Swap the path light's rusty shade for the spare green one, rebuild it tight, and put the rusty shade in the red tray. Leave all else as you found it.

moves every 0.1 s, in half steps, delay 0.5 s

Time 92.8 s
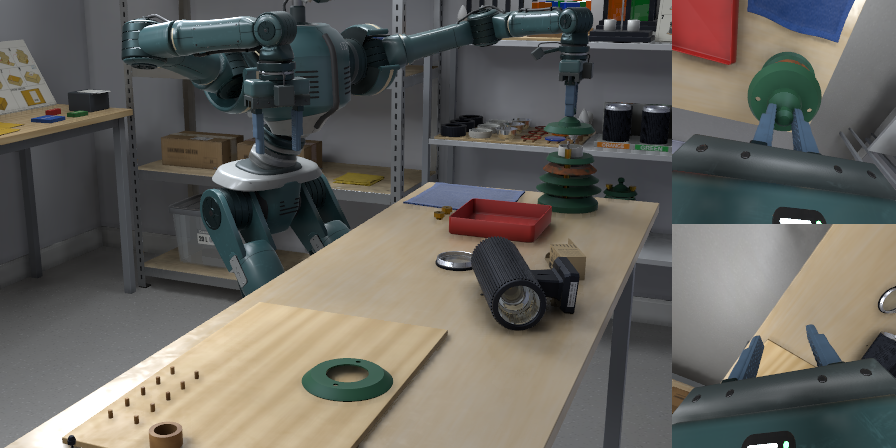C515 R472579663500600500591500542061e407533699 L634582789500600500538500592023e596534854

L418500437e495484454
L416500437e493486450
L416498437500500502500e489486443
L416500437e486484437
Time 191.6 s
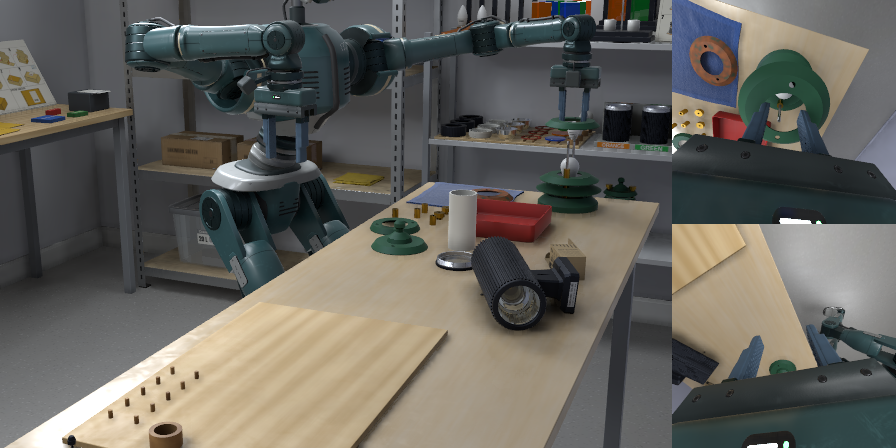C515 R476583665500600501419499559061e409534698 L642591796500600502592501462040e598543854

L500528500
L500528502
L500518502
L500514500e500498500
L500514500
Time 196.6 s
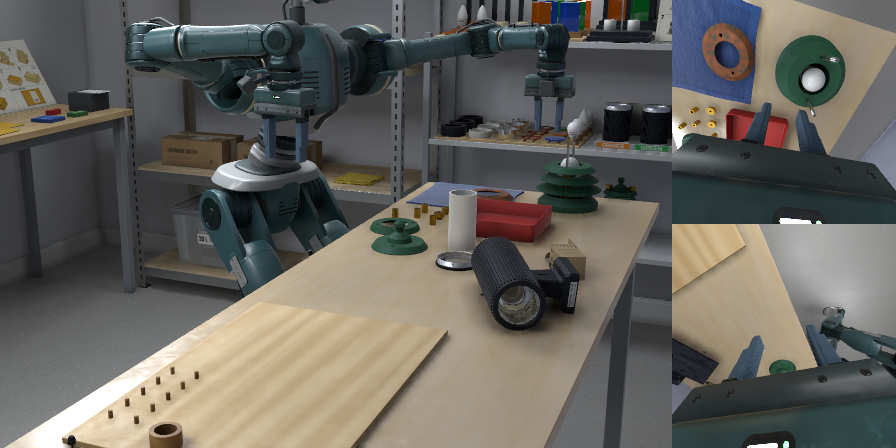C515 R476583665500600501419499559061e409534698 L618593790501600501591499458035e597543861

L395502478e502486462
L395502478500504502500
L397500478500504502500
L397502478500504502500
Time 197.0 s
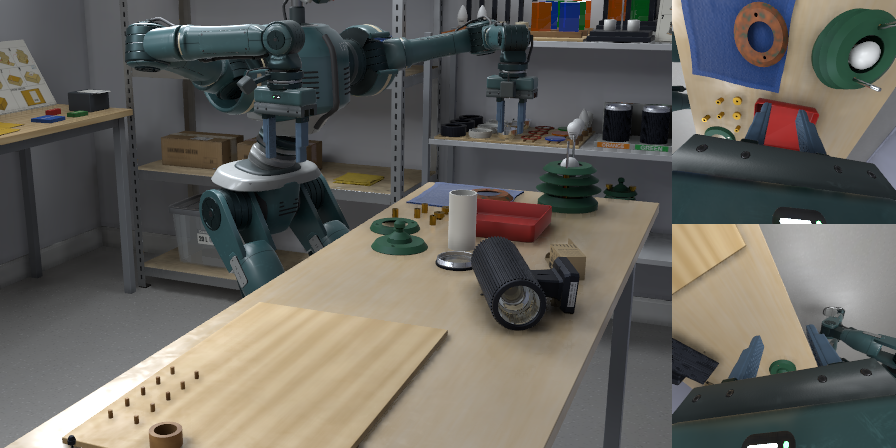C515 R476583665500600501419499559061e409534698 L598593786501600501590500456035e597541859

L395504476500504502500
L399512478500504500500e490482425
L403526478500504500500e485488417
L411548481500504502500e485504419
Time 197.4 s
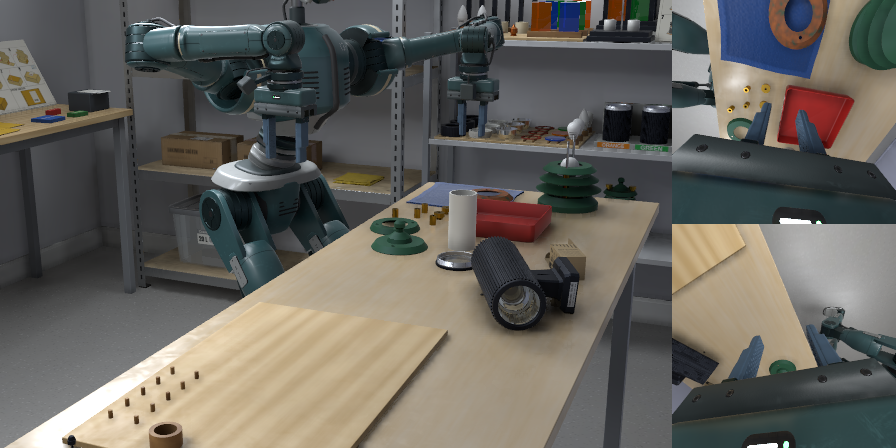C515 R476583665500600501419499559061e409534698 L574593780501600501588500453035e597538849

L425568484500506502500
L447584489
L464596492500504502500
L484600495500504502500
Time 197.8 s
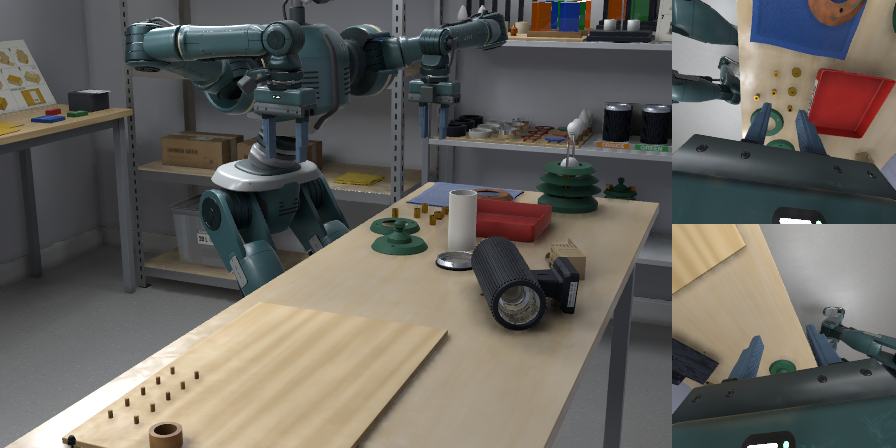C515 R476583665500600500419499559061e409534698 L552595775501600501587500451035e595535831

L494598498
L498558500498502500500
L500518500
hold
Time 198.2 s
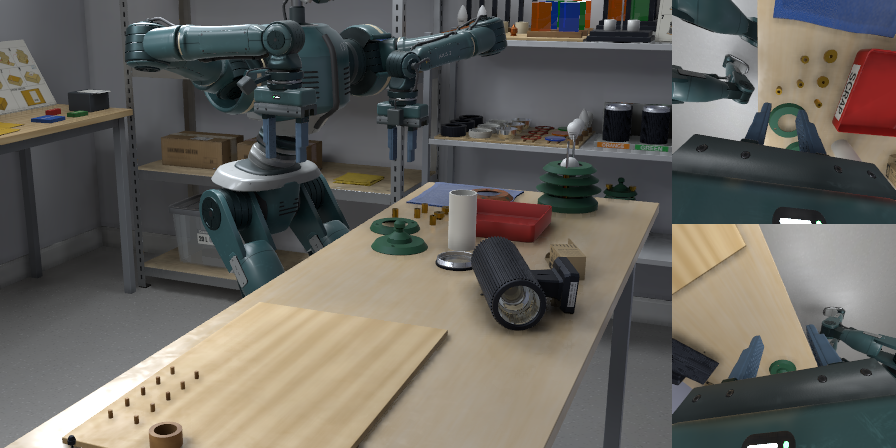C515 R476583665500600500419499559061e409534698 L536614771500600501585501447035e592543817

L502500500
L502502500500500500493
L502518500e498502496
L500534498
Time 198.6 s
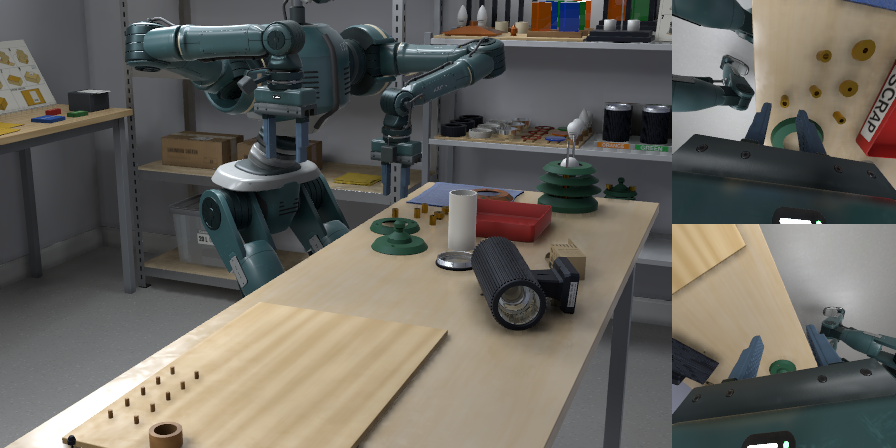C515 R476583665500600501419499559061e409534698 L535628771500600501584500446035e592551814

L500534498
L500528498
L500522498
L500520500
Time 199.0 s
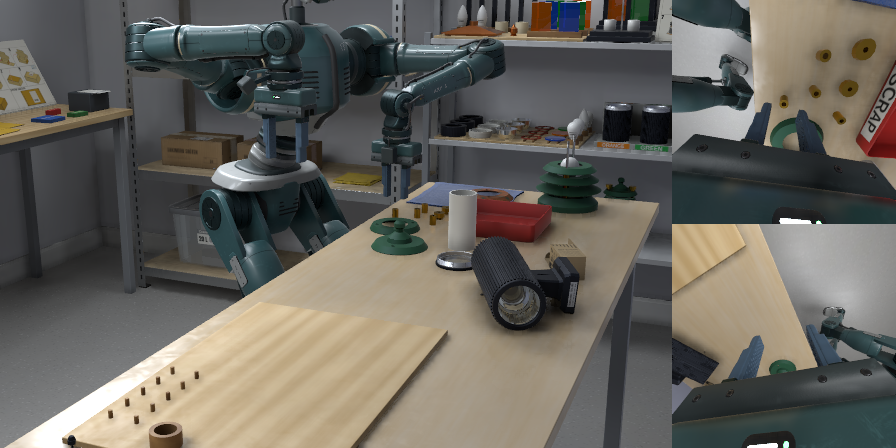C515 R476583665500600501419500559061e409534698 L536629771500600501584500446035e592552814

L500512500
L500504500
hold
hold
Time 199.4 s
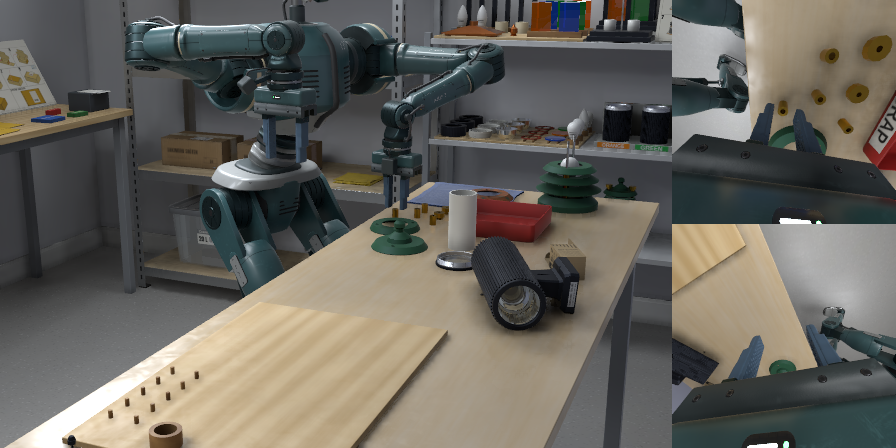C515 R476583665500600501419499559061e409533698 L536636771500600501584500446028e591555813

L500500500500500500472
hold
hold
hold
hold
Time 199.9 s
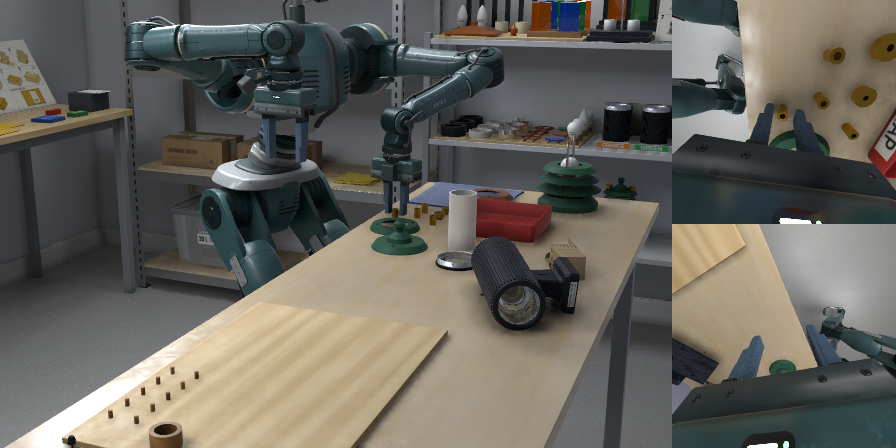C515 R476583665500600501419499559061e409533698 L536638771500600501584500446028e591556812

hold
L500488500
L500470500
L500444500
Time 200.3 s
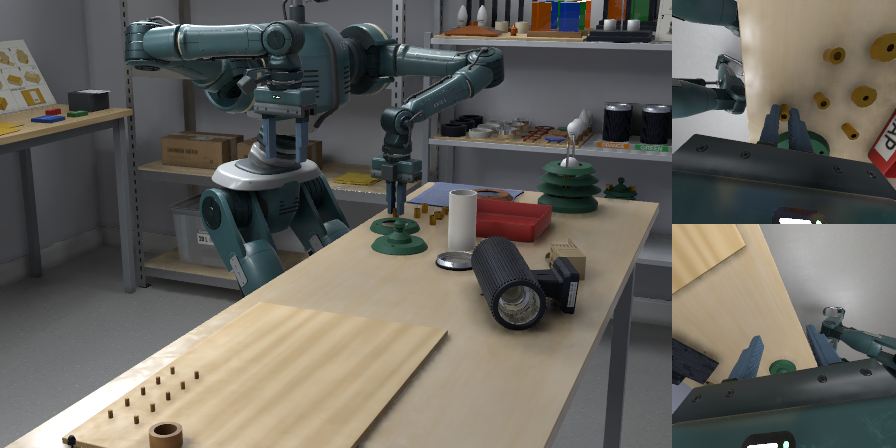C515 R476583665500600501419499559061e409533698 L536638771500600501584500446013e591557812

L500420502502498500500
L502402502
L504398502500498500500e501440520
L510398503500496500500e500440526
L522402507500496500500e502446538
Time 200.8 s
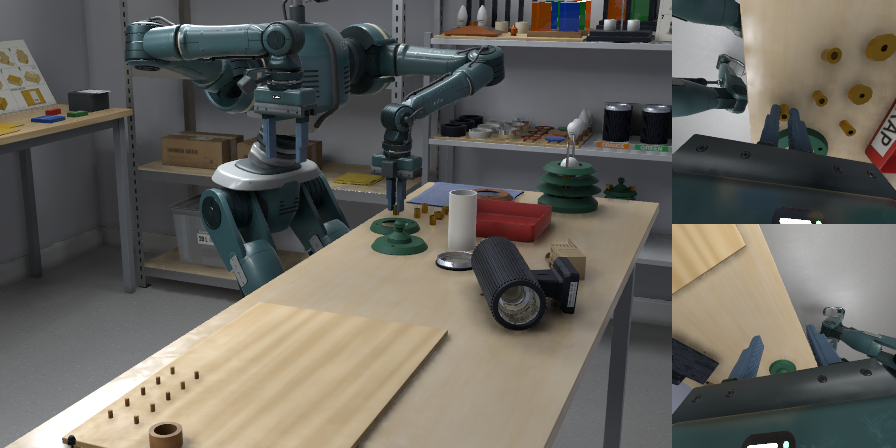C515 R476583665500600501419499559061e409533698 L535631771500600501584500446013e592553814

L541408512500496500500
L561424518502496500500
L579442523502496500500
L591462525500496500500
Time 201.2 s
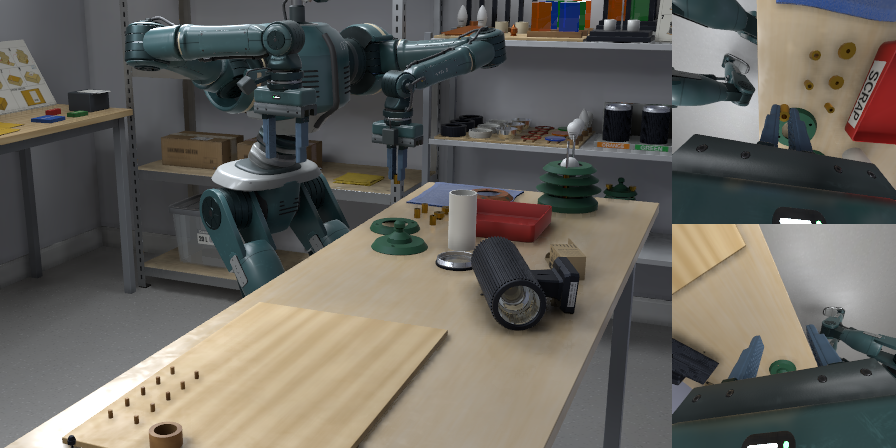C515 R476583665500600501419499559061e409534698 L536611771500600501585500448013e592540818

L597480528500496498500
L600492530500496498500e507514579
L600500530500496498500e502514570
L601500528500496498500e500518564
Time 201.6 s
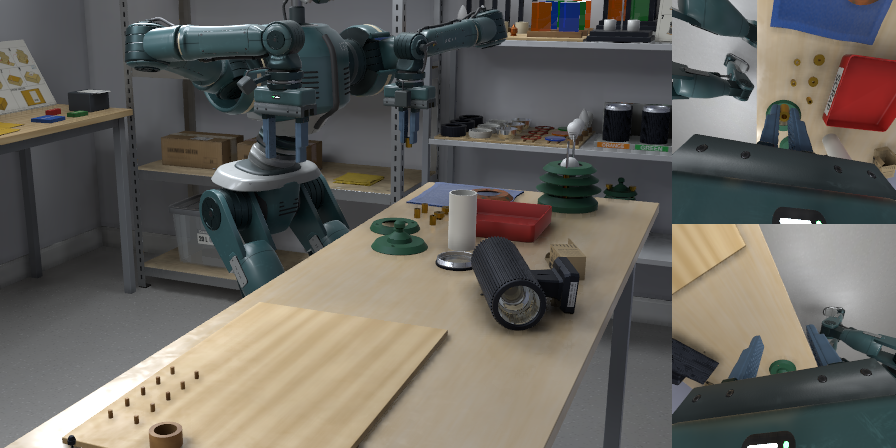C515 R476583665500600501419500559061e409534698 L550591775500600501587501451013e595534834

L601500528500496500500e497516554
L602500530
L600500530500498498500
L600500530500496498500
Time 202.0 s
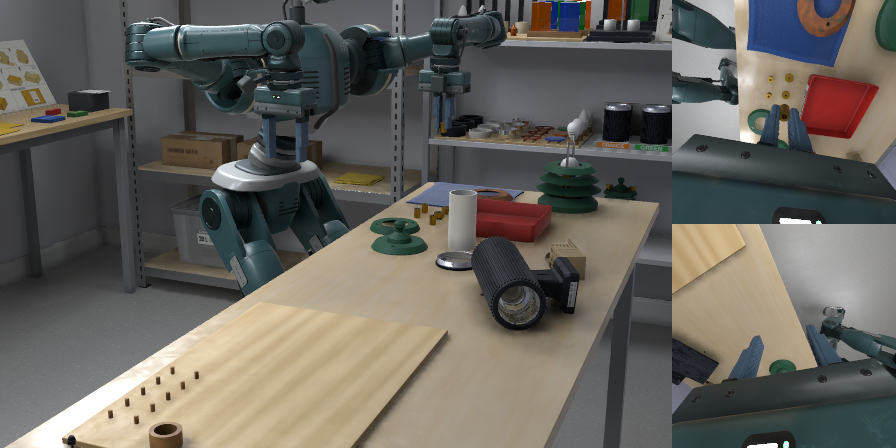C515 R476583665500600501419500559061e409534698 L571588782500600501588501453013e597537851

L601500528
L601500528500496498500
L599500528
L601498528500496498500e500500500
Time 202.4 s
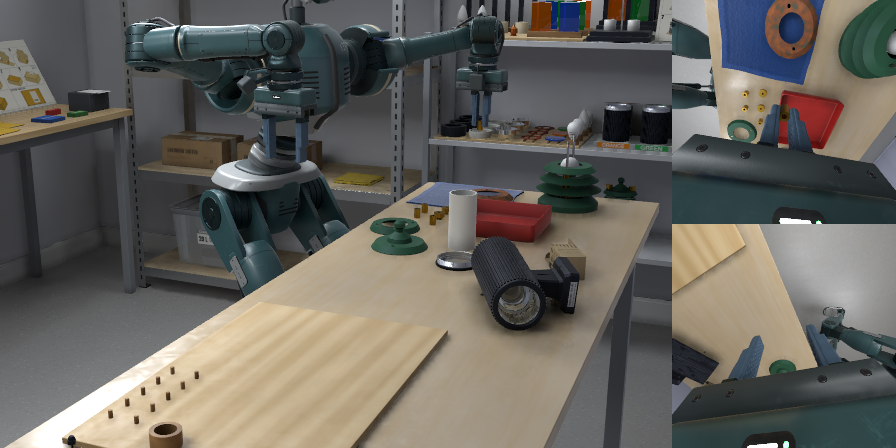C515 R476583665500600501419500559061e409534698 L591588788499600501589501455013e596541862

L603498528e500494494
L601500528498498498500e503494486
L595506526498496498500
L583518521
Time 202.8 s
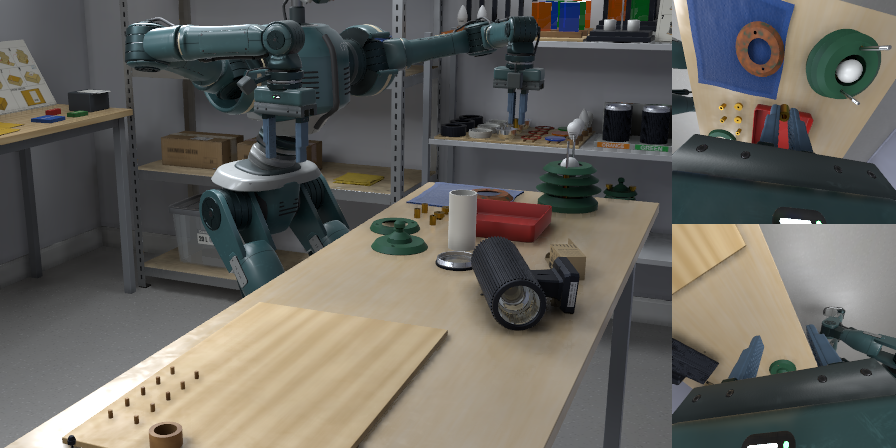C515 R476583665500600501419500559061e409534698 L616588796499600501591501458013e596544866

L557522513500498498500
L526512505
hold
hold
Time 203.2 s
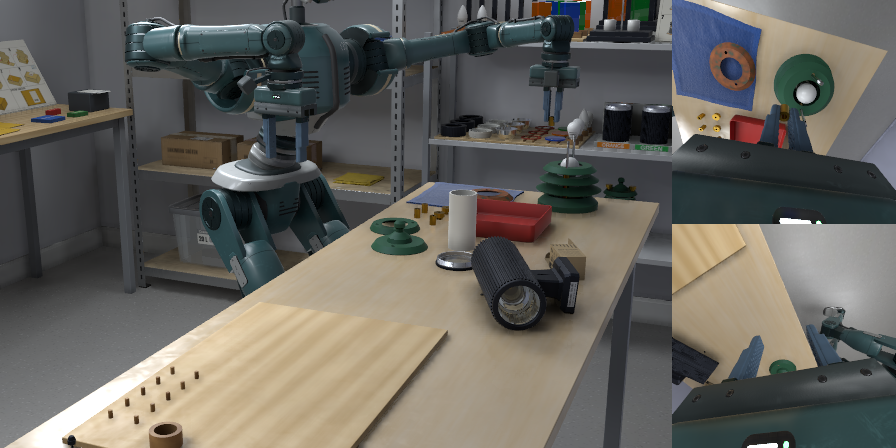C515 R476583665500600501419499559061e409534698 L638589803499600501592501460013e596543863

hold
hold
hold
L500500498
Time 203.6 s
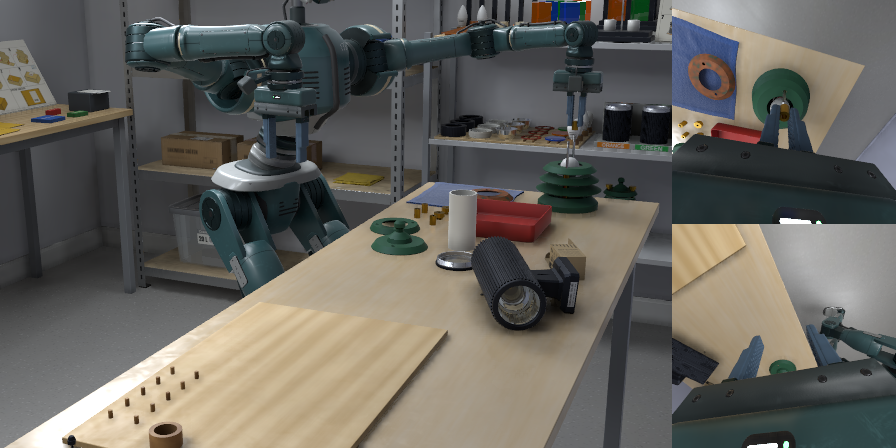C515 R476583665500600501419500559061e409534698 L646592805500600501592501461013e597544860

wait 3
L500508500
L498516500
L500518502
L500514502
L500512500
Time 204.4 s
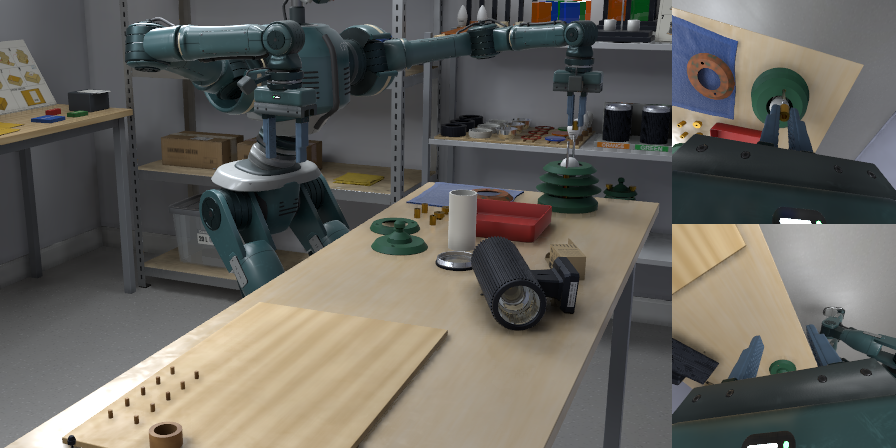C515 R476583665500600501419499559061e409534698 L646592805500600501592500461013e597544860

L500512500
L500508500
hold
hold
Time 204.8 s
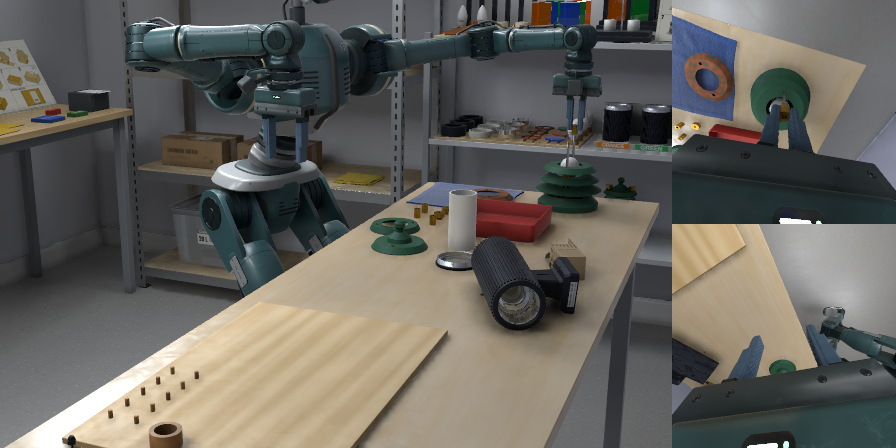C515 R476583665500600501419499559061e409534698 L646595805500600501592500461013e597545861

L502508498504500506500
L506516496505500512500
L504520498
L504518498
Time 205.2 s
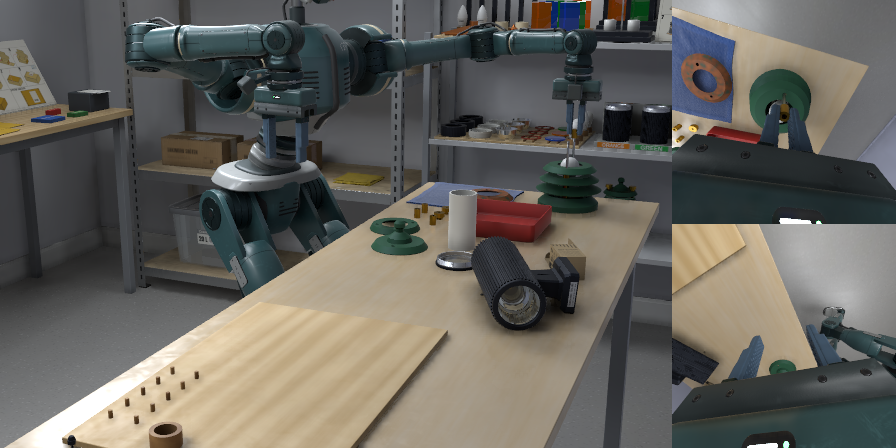C515 R476583665500600501419499559061e409534698 L646597805500600501592500461013e597546861

L502518500496500492500
L500518502495500488500
L500524502496500492500
L498530500498500498500
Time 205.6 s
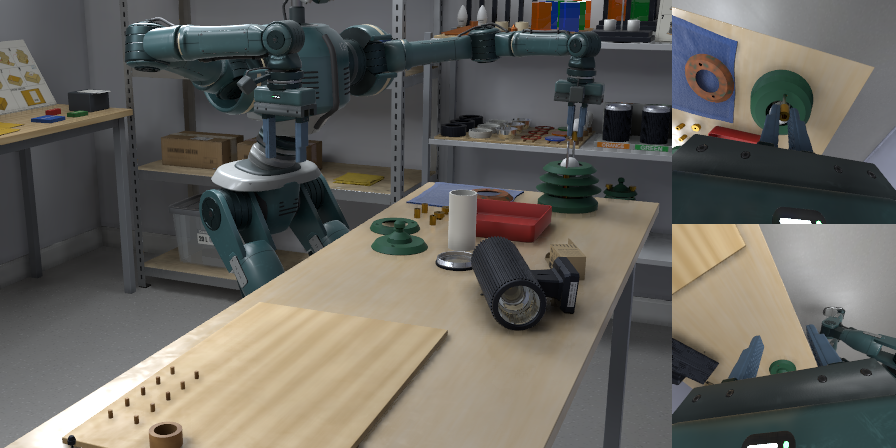C515 R476583665500600501419500559061e409534698 L646599805494600504592507461013e598547857

L500534500
L500532500
L500524500
L500516500
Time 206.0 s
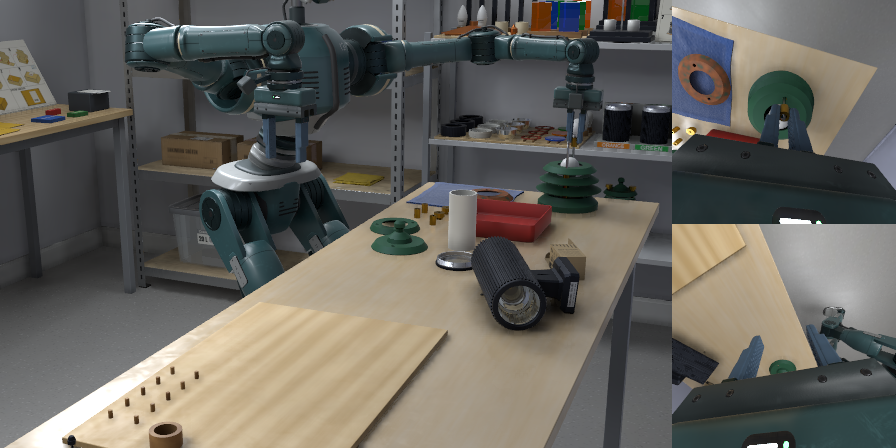C515 R476583665500600501419500559061e409534698 L646604805500600501592501461013e597548861

L500508500
hold
L500504500
hold
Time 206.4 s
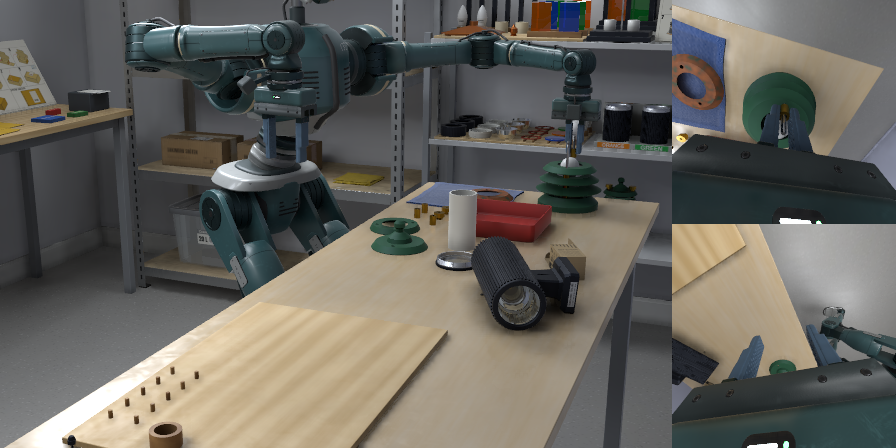C515 R476583665500600501419499559061e409534698 L646610805500600501592501461013e598551861

L500504500500500500515
L500502500
L500498500e500490498
Le500488498
L500492500
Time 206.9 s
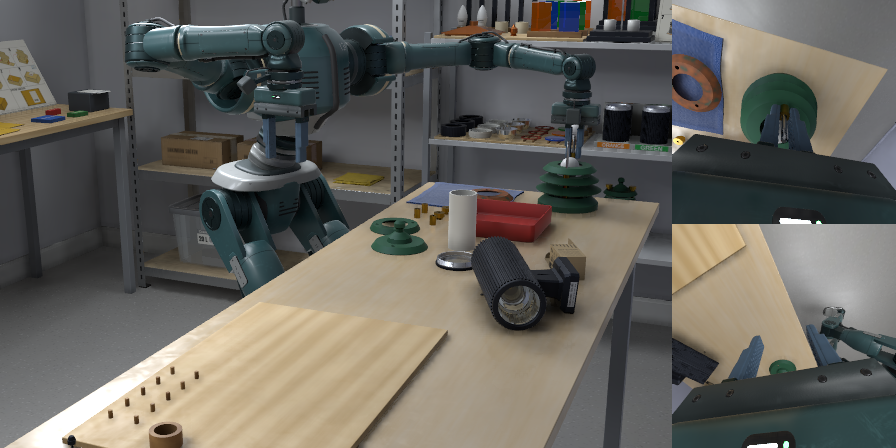C515 R476583665500600501419500559061e409534698 L646611805500600501592500461014e598551861

L500476500
L500454500
L496428500500502500500
L486416497500506500500
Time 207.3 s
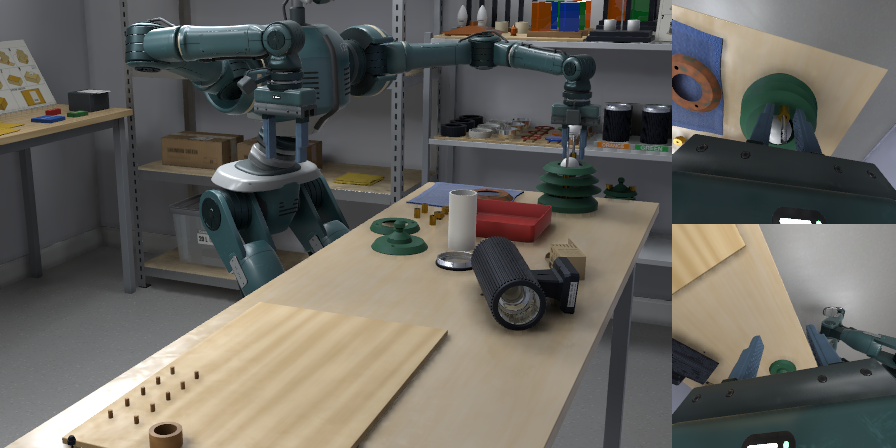C515 R476583665500600501419499559061e409534698 L646611805500600501592501461028e597550861

L455438485500514500500
L421472473502518500500
L406492468502518500500
L402500468500520500500e495492516
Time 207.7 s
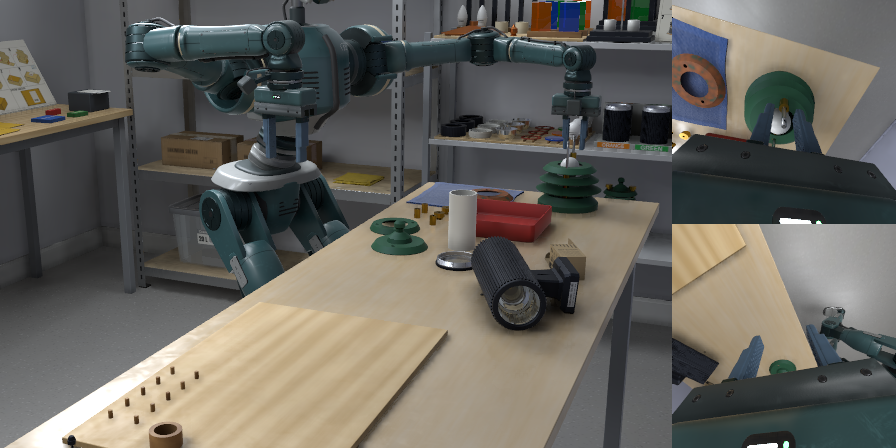C515 R476583665500600501419499559061e409534698 L645602805500600501592500461028e597547861

L400502468500520502500e498494508
L400502468500518502500e500498498
L402502468500518502500e503498488
L400502466500520502500e503492484
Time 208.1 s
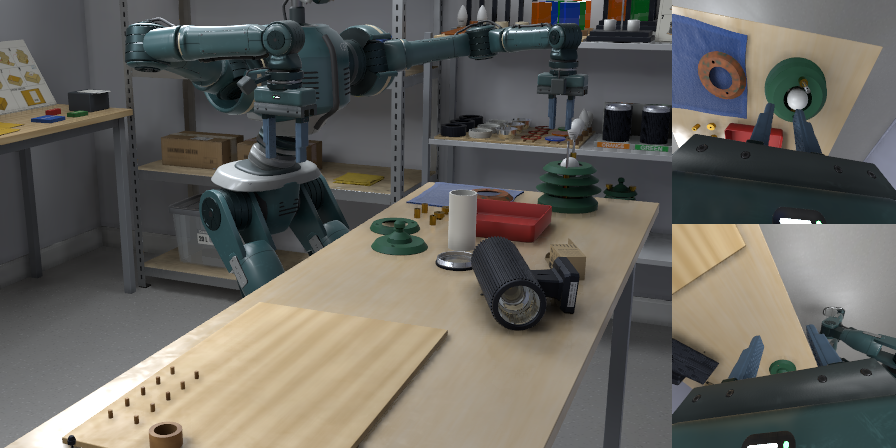C515 R476583665500600501419499559061e409534698 L628593799501600501585500448028e596545865

L402502466500520502500
L402502466500518502500
L400500468500518502500
L402500468500518500500
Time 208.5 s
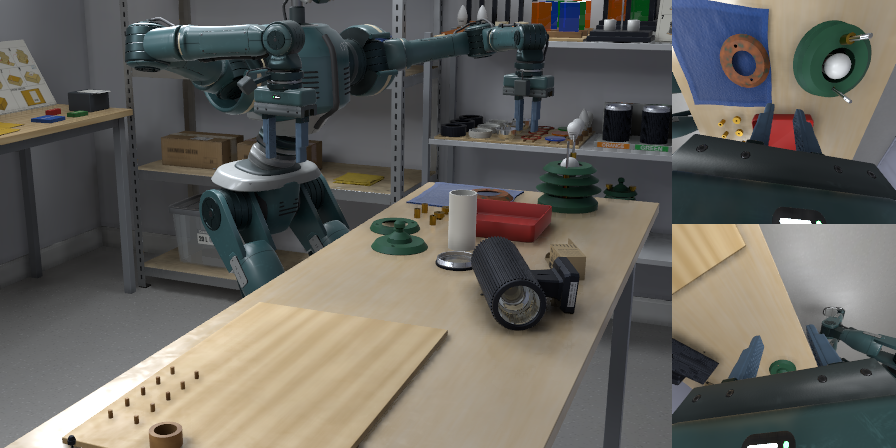C515 R476583665500600501419499559061e409534698 L609593792501600501578500438028e596544865

L402502468502520500500
L402506466502520502500e500482432
L406516468500520502500
L408528471500522502500
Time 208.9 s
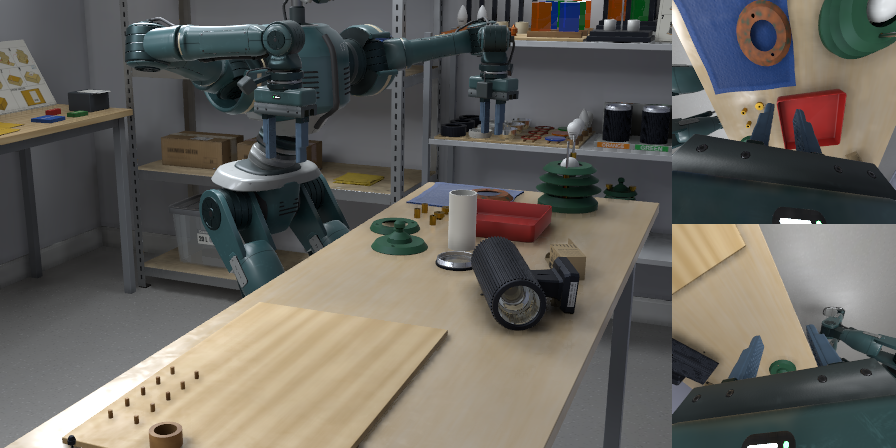C515 R476583665500600501419499559061e409534698 L587593784501600500568500427028e597542858

L419548473500526502500
L433568476498526500500
L453584483498524500500e495534448
L469594488500522502500e496542460
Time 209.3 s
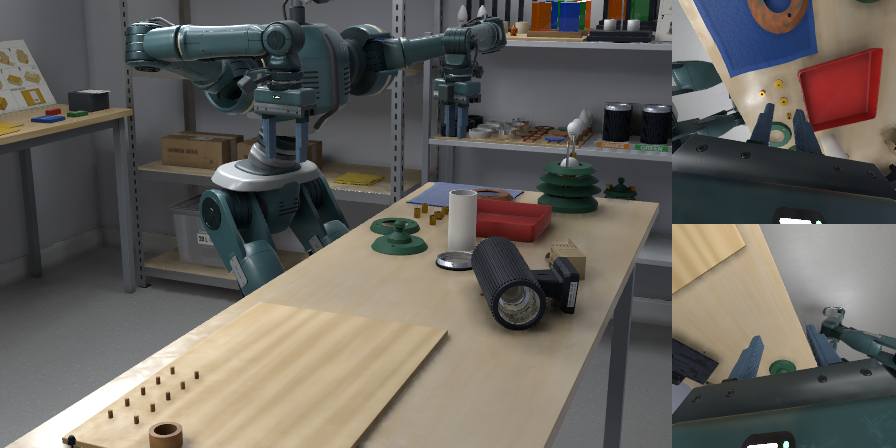C515 R476583665500600501419499559061e409534698 L565595777501600501556500417028e597539843

L484602495500518502500e499550476
L496596498498512500500
L500558500498506500500
L500518500
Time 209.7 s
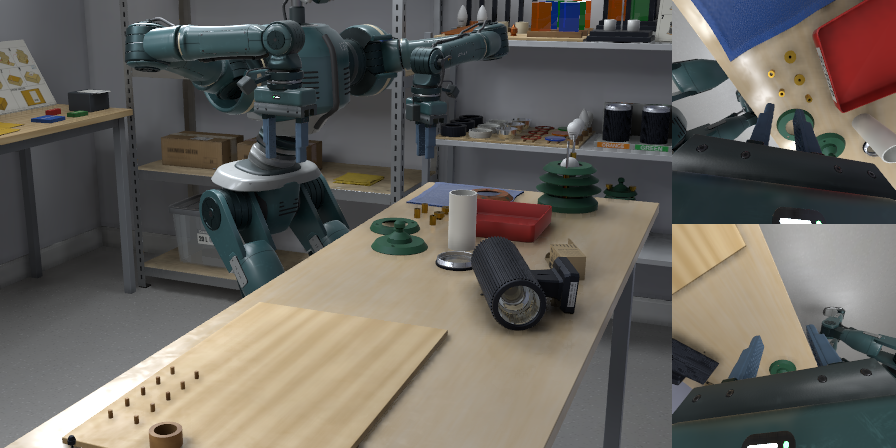C515 R476583665500600500419500559061e409534698 L549611771501600501537500407028e596544829

hold
hold
hold
L500518500
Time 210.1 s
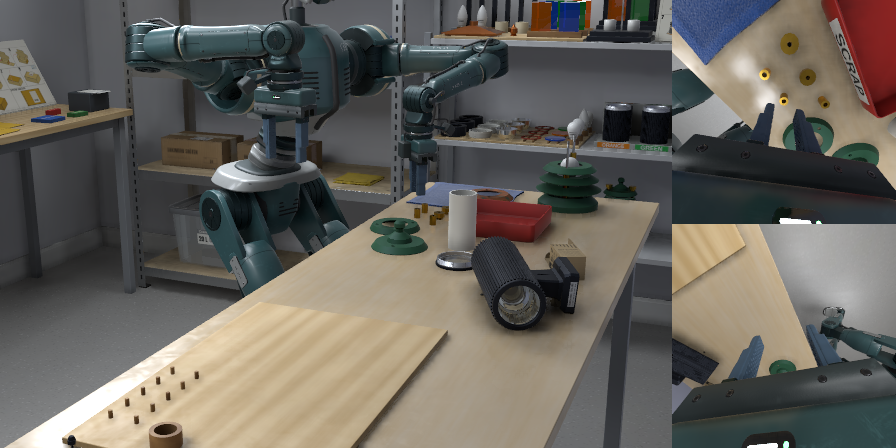C515 R476583665500600501419499559061e409534698 L548628771501600501530500405028e596554824

L500536500
L502536500
L502526500
L500522500
L498520500
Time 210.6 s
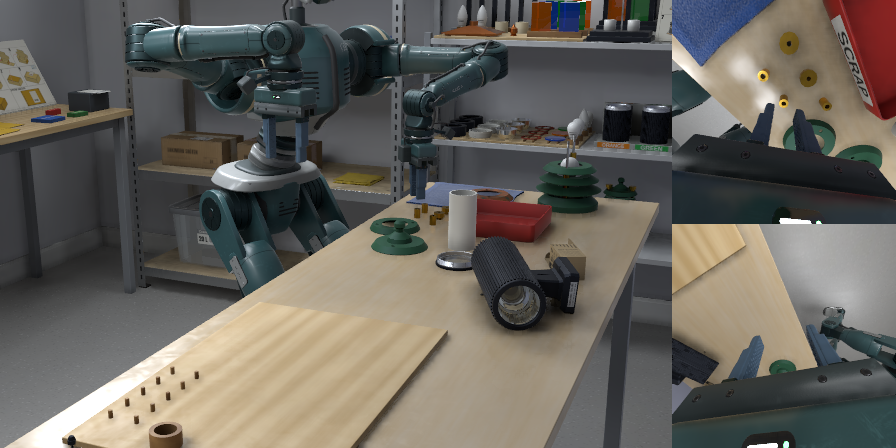C515 R476583665500600500419500559061e409534698 L548629771501600500530500405028e596555824

L500512498
L500504500
hold
L500500500
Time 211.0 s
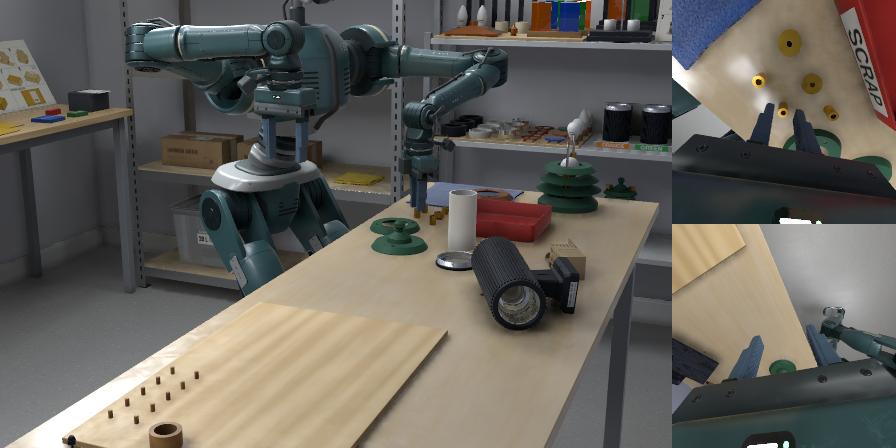C515 R476583665500600501419499559061e409534698 L548636771501600501530500405028e595559824

L502500500500500500472
hold
L500500500
hold
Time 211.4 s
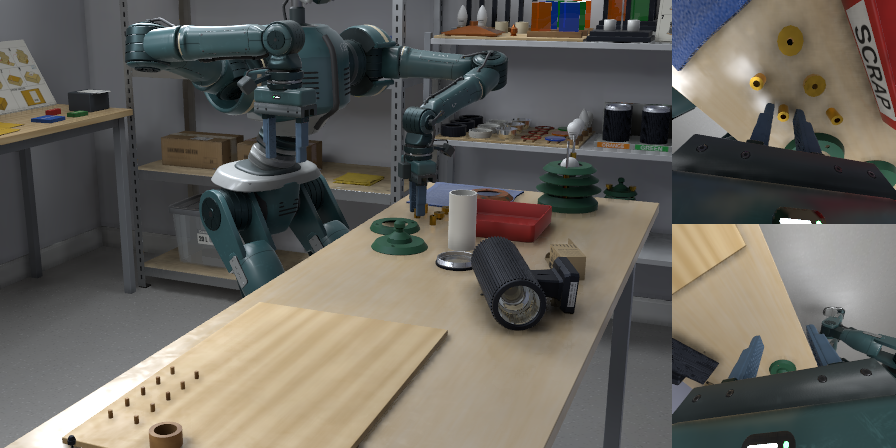C515 R476583665500600501419499559061e409534698 L548638771501600500530500405028e595560823

hold
hold
L500496500
L500480500
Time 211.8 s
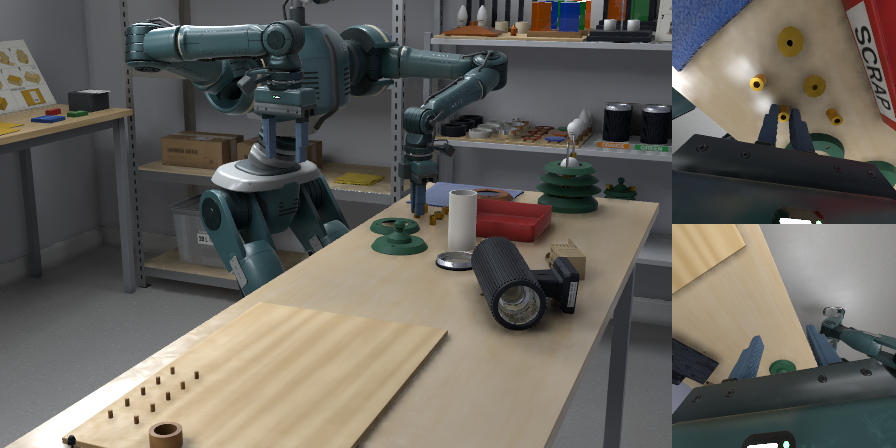C515 R476583665500600501419499559061e409534698 L548638771501600500530500405014e595560824

L500460500
L500432500500496500500
L500410502502490500500e502446508
L502400500502484500500e501440512
L504398500500480500500e499444516
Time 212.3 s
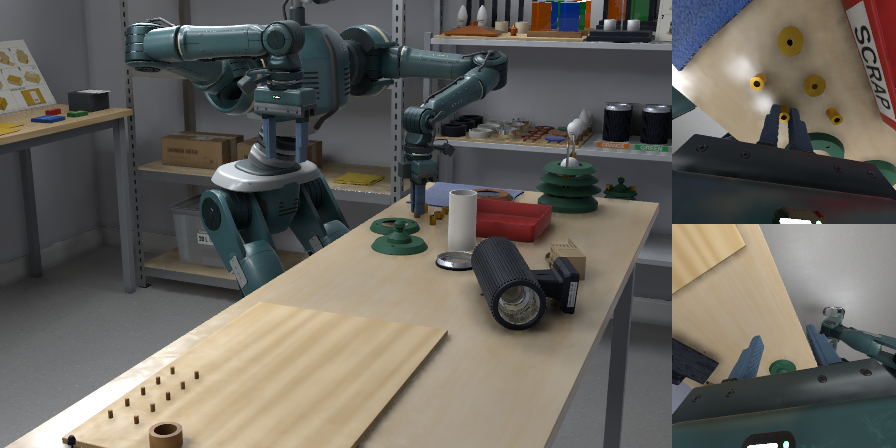C515 R476583665500600501419499559061e409534698 L548634771501600500530500405014e596559824

L516398503500478500500
L530404506502476500500
L552418509502474500500
L572430510500474500500
